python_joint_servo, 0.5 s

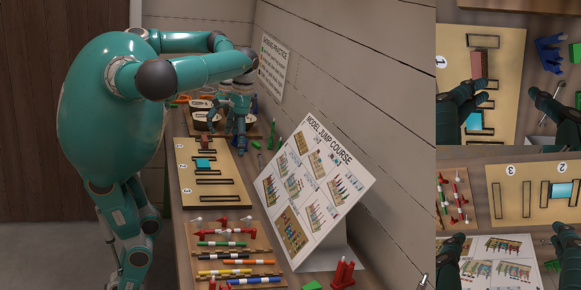R joints 76 104 -54 125 109 -90 -48, 332 -361 202, 0 0 -100, 0 100 0, 126, tips 0 -75 146, 12 74 147, -12 74 147. L joints 100 29 -78 105 -88 84 97, 357 -49 104, 1 -2 -100, 100 1 1, 60, tips 0 39 145, 12 -38 146, -12 -38 147. Torso joints 478. Base. Camera 68 -1406 685, 18 89 -42, 98 -16 9
right.servo_j([1.321, 1.812, -0.941, 2.179, 1.904, -1.571, -0.832])
right.gripper.move(0.126)
right.move_thumb(0.000, -0.075, 0.146)
right.move_index(0.012, 0.074, 0.147)
right.move_middle(-0.012, 0.074, 0.147)
left.servo_j([1.751, 0.504, -1.355, 1.825, -1.535, 1.467, 1.685])
left.gripper.move(0.060)
left.move_thumb(0.000, 0.039, 0.145)
left.move_index(0.012, -0.038, 0.146)
left.move_middle(-0.012, -0.038, 0.147)
torso.move(0.478)
base.move(0.000, 0.000, 0.000)

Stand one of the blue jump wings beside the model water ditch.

right.servo_j([1.322, 1.809, -0.940, 2.178, 1.903, -1.573, -0.830])
left.servo_j([1.750, 0.505, -1.355, 1.825, -1.536, 1.466, 1.684])
left.move_middle(-0.012, -0.037, 0.146)
base.move(0.006, 0.010, 0.000)
